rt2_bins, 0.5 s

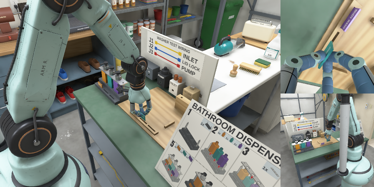R 406 -77 90, 13 -5 -99, 96 -23 14, 2, tips 0 -12 147, 7 5 147, -6 4 147. Base. Camera -121 -491 679, 63 51 -59, 63 -78 1

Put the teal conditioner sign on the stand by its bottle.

0 119 216 128 116 112 127 255 128 128 128 128 128 128 128 128 128 128 128 128
